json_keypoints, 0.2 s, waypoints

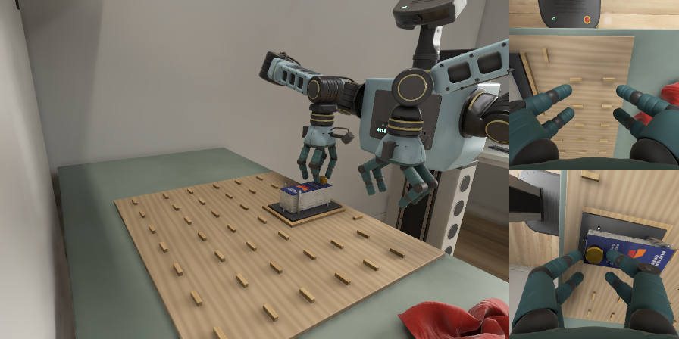R 365 -56 94, 0 0 -100, 98 21 0, 33, tips 19 -25 131, 19 25 131, -19 24 131, -19 -24 131. L 380 178 115, 0 0 -100, -1 100 0, 54, tips 19 35 118, 19 -35 118, -19 -35 118, -19 35 118. Base. Camera 927 516 357, -51 -80 -31, -85 53 3
{"right": {"points": [365.5, -56.0, 214.3, 339.1, -61.2, 94.4, 390.9, -50.0, 94.2], "thumb": [18.6, -24.5, 130.9], "index": [18.6, 24.7, 131.5], "middle": [-18.6, 24.1, 131.2], "ring": [-18.6, -24.2, 131.1]}, "left": {"points": [379.9, 177.6, 234.6, 379.5, 214.6, 114.7, 380.4, 140.8, 114.6], "thumb": [18.6, 34.9, 117.6], "index": [18.6, -35.1, 117.8], "middle": [-18.6, -35.2, 117.9], "ring": [-18.6, 35.0, 117.8]}, "base": [0.0, 0.0, 0.000]}

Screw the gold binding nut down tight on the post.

{"right": {"points": [375.6, -50.2, 214.8, 361.8, -67.6, 94.7, 389.9, -32.2, 94.9], "thumb": [18.6, -18.5, 130.9], "index": [18.6, 18.7, 131.5], "middle": [-18.6, 19.1, 131.2], "ring": [-18.6, -19.2, 131.1]}, "left": {"points": [379.9, 177.6, 234.6, 379.6, 214.8, 114.6, 380.5, 140.8, 114.5], "thumb": [18.6, 34.4, 117.1], "index": [18.6, -35.5, 117.9], "middle": [-18.6, -35.5, 117.9], "ring": [-18.6, 34.7, 117.9]}, "base": [0.1, 0.0, 0.000]}
